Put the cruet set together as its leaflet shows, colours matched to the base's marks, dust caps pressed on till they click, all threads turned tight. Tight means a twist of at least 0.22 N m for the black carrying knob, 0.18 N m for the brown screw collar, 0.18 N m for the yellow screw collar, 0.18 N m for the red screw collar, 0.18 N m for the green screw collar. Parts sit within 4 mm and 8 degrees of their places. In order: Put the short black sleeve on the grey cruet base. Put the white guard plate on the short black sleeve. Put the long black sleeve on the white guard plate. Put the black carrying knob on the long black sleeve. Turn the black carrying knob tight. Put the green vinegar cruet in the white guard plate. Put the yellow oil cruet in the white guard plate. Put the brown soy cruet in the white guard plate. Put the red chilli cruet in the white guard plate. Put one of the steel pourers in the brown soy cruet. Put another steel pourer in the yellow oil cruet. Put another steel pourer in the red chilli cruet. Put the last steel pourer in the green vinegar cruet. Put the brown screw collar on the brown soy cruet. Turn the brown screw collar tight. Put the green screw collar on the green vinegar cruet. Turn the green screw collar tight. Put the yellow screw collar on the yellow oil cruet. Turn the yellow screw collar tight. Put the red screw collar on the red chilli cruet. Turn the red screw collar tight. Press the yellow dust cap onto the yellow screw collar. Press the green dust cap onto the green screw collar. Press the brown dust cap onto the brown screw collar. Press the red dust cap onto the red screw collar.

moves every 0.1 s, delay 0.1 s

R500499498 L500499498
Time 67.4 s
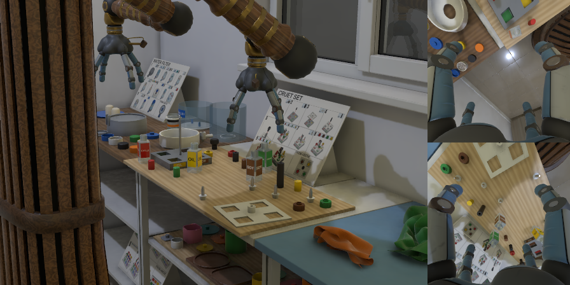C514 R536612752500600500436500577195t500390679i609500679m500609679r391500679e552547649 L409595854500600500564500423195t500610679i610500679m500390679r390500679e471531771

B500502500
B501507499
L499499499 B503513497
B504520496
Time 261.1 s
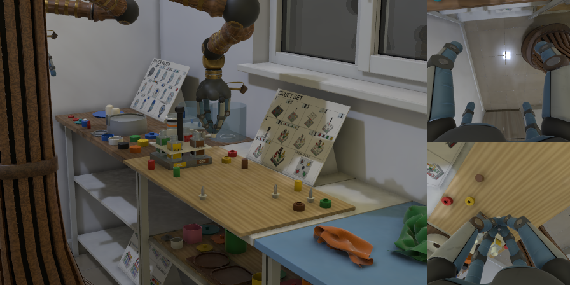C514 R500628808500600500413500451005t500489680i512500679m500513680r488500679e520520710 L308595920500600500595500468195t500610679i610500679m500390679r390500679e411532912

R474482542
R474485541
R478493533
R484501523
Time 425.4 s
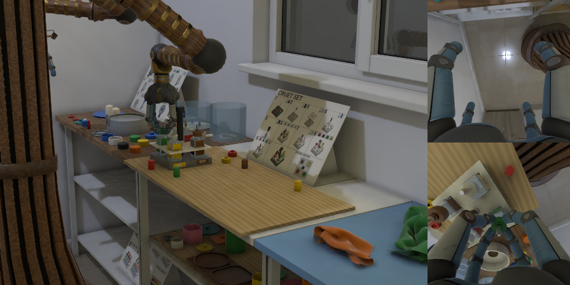C514 R453638840500600500433500574028t500477678i524499678m501524677r477501677e497558746 L308595920500600500595500468195t500610679i610500679m500390679r390500679e411532912

R500499498500518500500i476502486m497478487r522498487e494508498
R500500499500518500500
R499500499500518500500i476504486m495478487r521495488
R499499498500518500500
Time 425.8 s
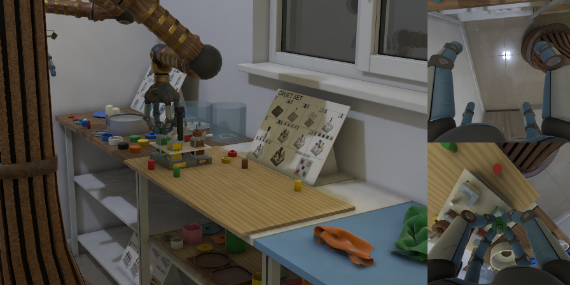C514 R453639840500600500455500590028t500477678i524497678m503524677r477503677e494562744 L308595920500600500595500468195t500610679i610500679m500390679r390500679e411532912

R499499498501513500500i476507486m492478487r520493488
hold
Ri475509486m490478488r520491489
hold
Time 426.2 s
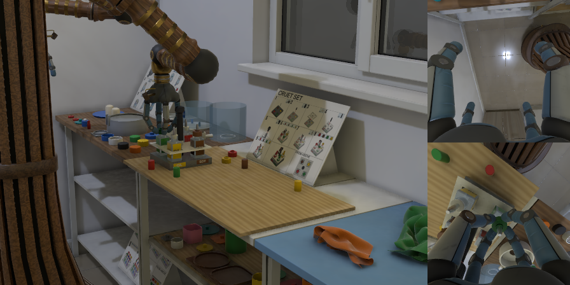C514 R453639840500600500471500596028t500477678i525496678m505524677r478504677e492566743 L308595920500600500595500468195t500610679i610500679m500390679r390500679e411532912

Rt501514492i477504487m495479488r518496490
Rt500506497i489504495m496491496r508496496
Rt500499500i500499500m500500499r500500499
Rt500499500i501500500m500501500r499500500
Rt500498500i501500500m499501500r498500500
R500500499t500498500i502501500m499502500r498499500
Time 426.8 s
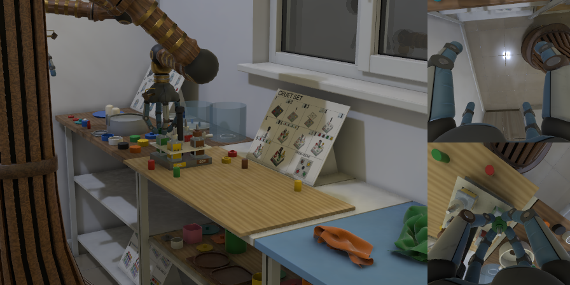C514 R453638840500600500472500596032t500475678i526495678m506526678r476505677e492565743 L308595920500600500595500468195t500610679i610500679m500390679r390500679e411532912

Rt500497500i504501500m499504500r497499500
Rt500493500i506502500m497507500r493497500
Ri505503500m497505501r493497501
Rm497504501r495497501
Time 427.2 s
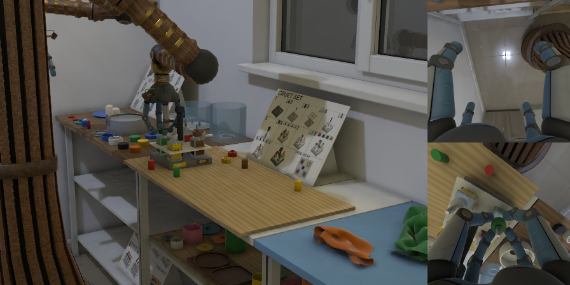C514 R453639840500600500472500596042t500469678i531497678m503531678r471503677e491566743 L308595920500600500595500468195t500610679i610500679m500390679r390500679e411532912

Rm498502501r497498501
Rm498501501
Rt500500501i501501501
Ri501501500
hold
R499493499
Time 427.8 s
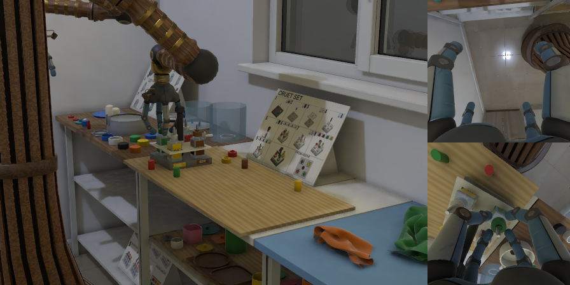C514 R453639840500600500472500596047t500467679i533500679m500533679r467500678e491566743 L308595920500600500595500468195t500610679i610500679m500390679r390500679e411532912

R499485498
R500472498
R500459499e510487509
R501454499499498500500e513483511
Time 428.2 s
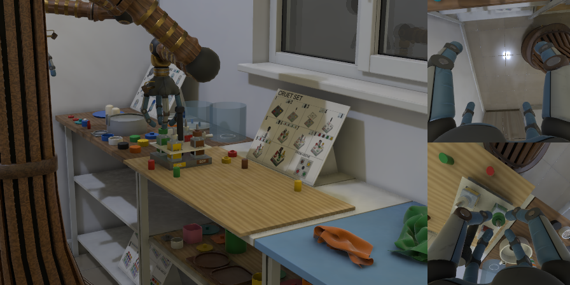C514 R453629840500600501472499596047t500467679i534500678m500533679r467500678e493564743 L308595920500600500595500468195t500610679i610500679m500390679r390500679e411532912

R502454499499496500500e513481511
R508460498500495500500e520472509
R514468497500495500500e525466505
R523477495499494500500e521472498
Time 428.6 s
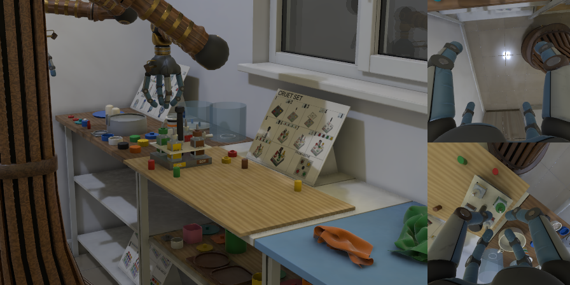C514 R455613840500600501468500595047t500467679i534500679m500533679r467500678e500555746 L308595920500600500595500468195t500610679i610500679m500390679r390500679e411532912

R531486494499494500500e515481490
R538495494500493501500e513486484
R544503493500492500500
R548509492500492500500
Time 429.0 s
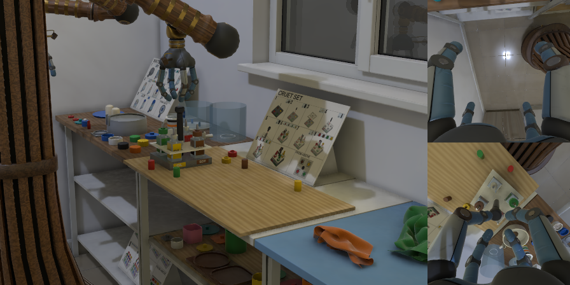C514 R470607838500600500457500590047t500467679i534500679m500533679r467500678e507546742 L308595920500600500595500468195t500610679i610500679m500390679r390500679e411532912

R549514493500491500500
R547518493500491500500
R544522493500491499500e505494487
R541526493501492499500e501500490
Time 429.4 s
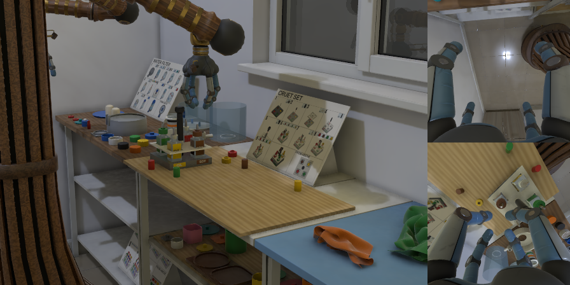C514 R492614835499600500445500584047t500467679i534500679m500533679r467500678e511542733 L308595920500600500595500468195t500610679i610500679m500390679r390500679e411532912

R538529494501492499500e496508492
R531533495501492499500
R525536495500492499500
R520539496500492499500
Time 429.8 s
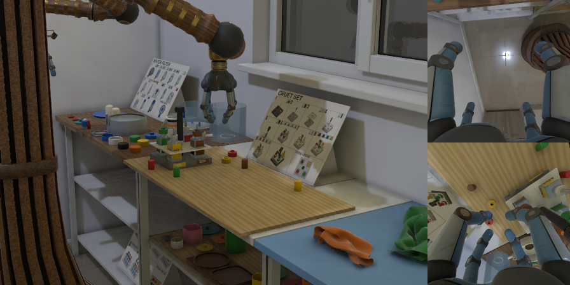C514 R506626833500600500436500577047t500467679i534500678m500533679r467500678e510544730 L308595920500600500595500468195t500610679i610500679m500390679r390500679e411532912

R514542497501492499500
R507542498501493499500
R502541498501493499500e492511509
R499533499501495499500
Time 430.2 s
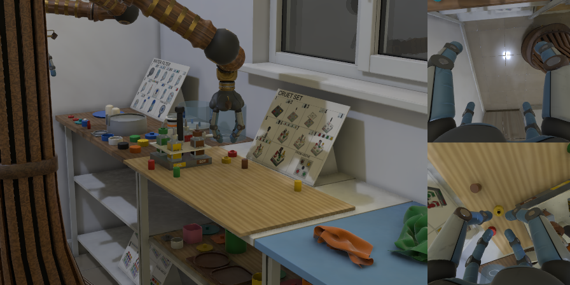C514 R513647832500600499426500567047t500467679i534500679m500533679r467500678e507549731 L308595920500600500595500468195t500610679i610500679m500390679r390500679e411532912

R498522499
R498511499
R499504499
R499501499500499500500
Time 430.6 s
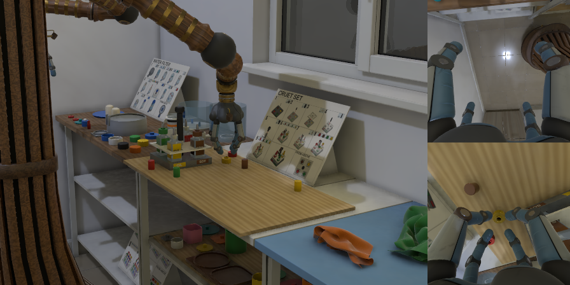C514 R513655832500600500424500565047t500467679i534500679m500533679r467500678e505552733 L308595920500600500595500468195t500610679i610500679m500390679r390500679e411532912

hold
hold
R499507498
R499516498
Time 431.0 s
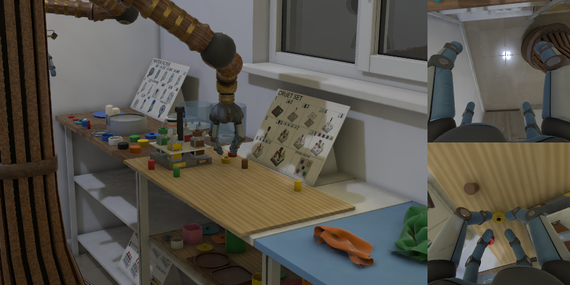C514 R513656832500600500424500564047t500467679i534500678m500533679r467500678e504552733 L308595920500600500595500468195t500610679i610500679m500390679r390500679e411532912

R499519498
R500517499
R500511498
R499504499
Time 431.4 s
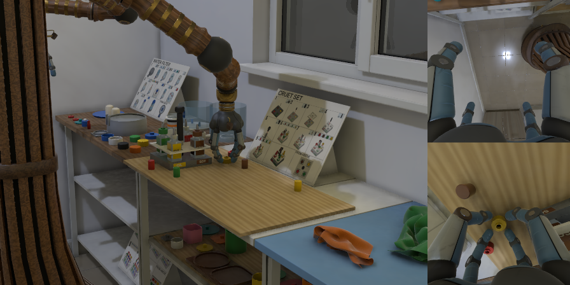C514 R513664832500600500423500564047t500467679i534500679m500533679r467500678e502555735 L308595920500600500595500468195t500610679i610500679m500390679r390500679e411532912

R500501499
hold
hold
Rt500506500i496500501m500494500r504500501
hold
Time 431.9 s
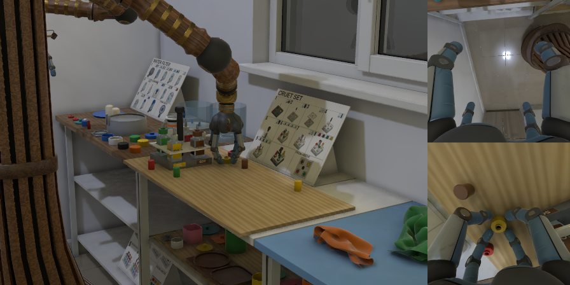C514 R513665832500600500424500564047t500467679i534500679m500533679r467500678e501556736 L308595920500600500595500468195t500610679i610500679m500390679r390500679e411532912

Rt500506499i495500500r505500500
Rt500504499i494500499m500493499r506500499
R500500498t500503499i495500498m500495498r505500498
Rt500506497i491500496m500490495r508500496
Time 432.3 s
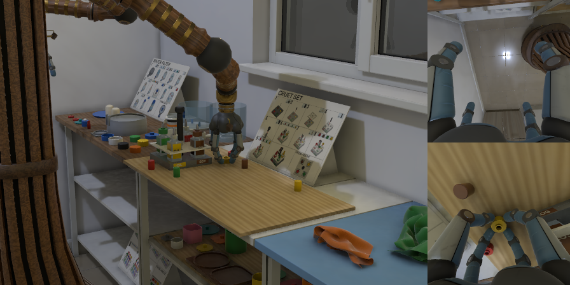C514 R513665832500600500424500564034t500474678i528500679m500528679r473500679e501556736 L308595920500600500595500468195t500610679i610500679m500390679r390500679e411532912

Rt500509496i488500494m500487493r512500494
hold
Rm500489495
hold
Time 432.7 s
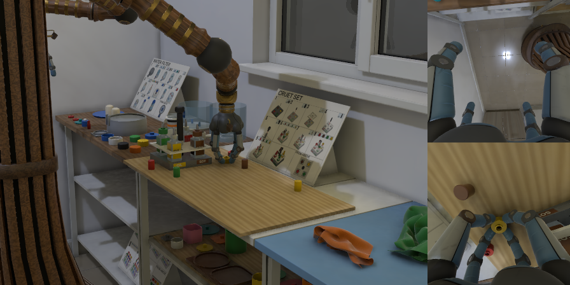C514 R513665832500600500424500564029t500476678i525500677m501525677r476500677e501556736 L308595920500600500595500468195t500610679i610500679m500390679r390500679e411532912

hold
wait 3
R500494498
R499486498500501500500
R498474498500502500500e508489496
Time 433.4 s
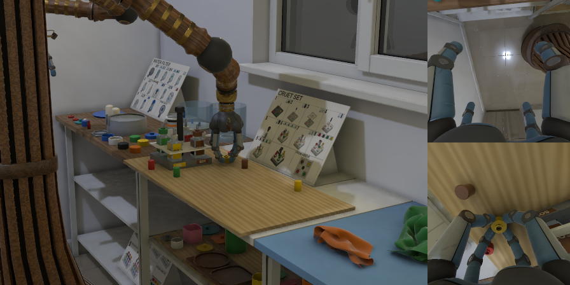C514 R513663832500600500424500565029t500476678i525500677m501525677r476500677e502556735 L308595920500600500595500468195t500610679i610500679m500390679r390500679e411532912

R495460498500503500500e512485492
R490451497500503500500e512484490
R484450495500503501500e511486489
R479451493500504501500m499490496r509499496e509487490
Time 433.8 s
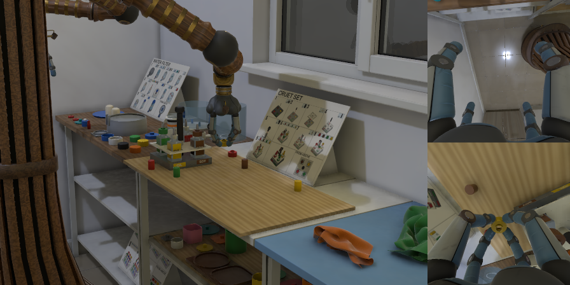C514 R510645831501600500427500568029t500476678i525500677m501525677r476500677e506550730 L308595920500600500595500468195t500610679i610500679m500390679r390500679e411532912

R473453492499504501500
R468456491499503500500
R464460489499503501500
R461463488500504501500
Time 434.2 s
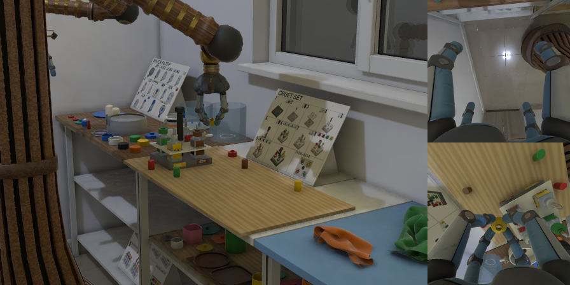C514 R498625828501600501430500572029t500476678i525500677m500525678r476500677e509546725 L308595920500600500595500468195t500610679i610500679m500390679r390500679e411532912

R458467488500504501500e502497500
R456472487499504501500
R456477487499503501500
R460487489499503501500
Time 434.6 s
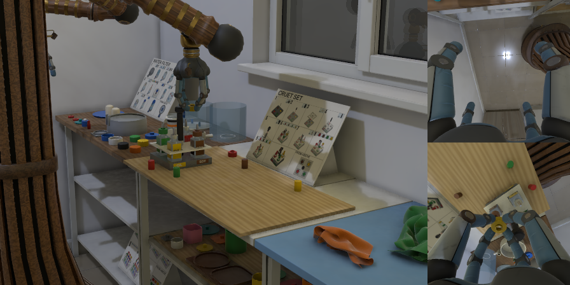C514 R480612823501600501435500576029t500476678i525500677m500525678r476500677e510545723 L308595920500600500595500468195t500610679i610500679m500390679r390500679e411532912

R467500490
R475514492499502501500
R483526495500503500500
R490531496500502501500
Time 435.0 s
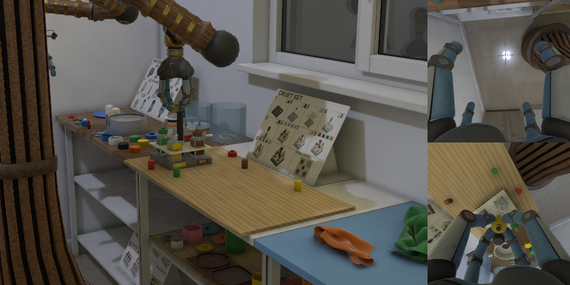C514 R467614820500600500438500579029t500476678i525500677m500525678r476500677e507550724 L308595920500600500595500468195t500610679i610500679m500390679r390500679e411532912

R496529497
R499521498500500500500
R500511499
R500504499
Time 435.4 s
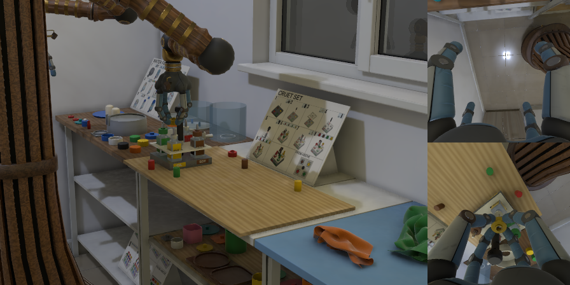C514 R465625819500600500439500579029t500476678i525500677m500525678r476500677e503555722 L308595920500600500595500468195t500610679i610500679m500390679r390500679e411532912

hold
hold
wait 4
R499501498t500508496
R499503498
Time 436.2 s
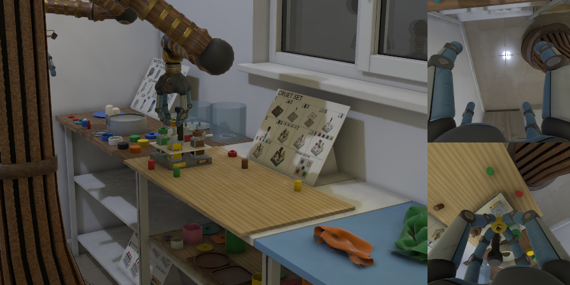C514 R465626819500600500439500579029t500476678i525500677m500525678r476500677e503556722 L308595920500600500595500468195t500610679i610500679m500390679r390500679e411532912

R499504498
R500504498
R500504498
R499504499
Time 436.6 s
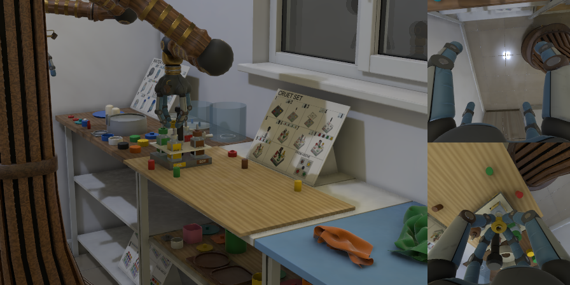C514 R465628819500600500439500579029t500476678i525500677m500525678r476500677e502556722 L308595920500600500595500468195t500610679i610500679m500390679r390500679e411532912

R499505499
R500505498
R500504498
R500504499
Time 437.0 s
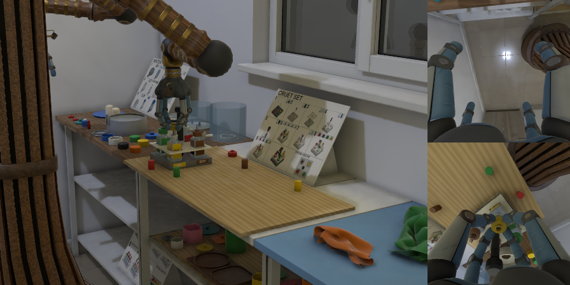C514 R465630819500600500439500579029t500476678i525500677m500525678r476500677e502557722 L308595920500600500595500468195t500610679i610500679m500390679r390500679e411532912

R500505499
R499505498
R499504498
R500504499
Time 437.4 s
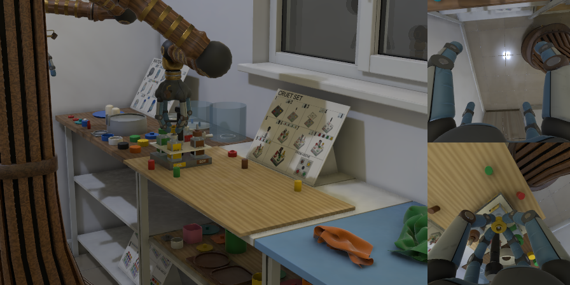C514 R465632819500600500439500579029t500476678i525500677m500525678r476500677e501558722 L308595920500600500595500468195t500610679i610500679m500390679r390500679e411532912

R500504499
R500504499
R500504498
R499505498
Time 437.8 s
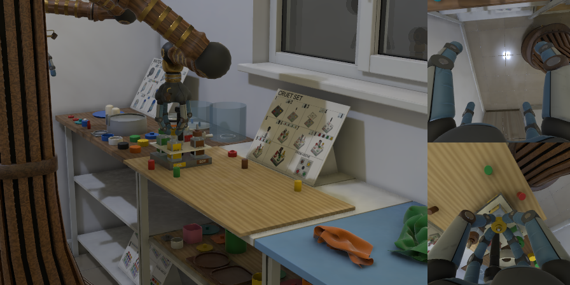C514 R465635819500600500439500579029t500476678i525500677m500525678r476500677e501558722 L308595920500600500595500468195t500610679i610500679m500390679r390500679e411532912

R499505499e501499502
R500504499
R500503498
hold
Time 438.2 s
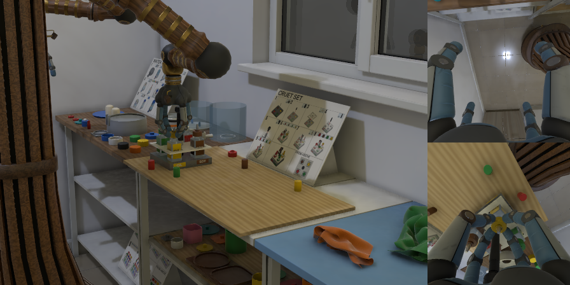C514 R465637819500600500439500579029t500476678i525500677m500525678r476500677e501558722 L308595920500600500595500468195t500610679i610500679m500390679r390500679e411532912

hold
Rt500506497i493500497m500492497r507500497
Rt500502499i498500499m500497499r503500499
Rt500499500i501500500m500501500r499500500
Rt500498500i501500500m500501500r499500500
Rt500498500i502500500m500502500r498500500
Rt500498500i502500500m500502500r498500500
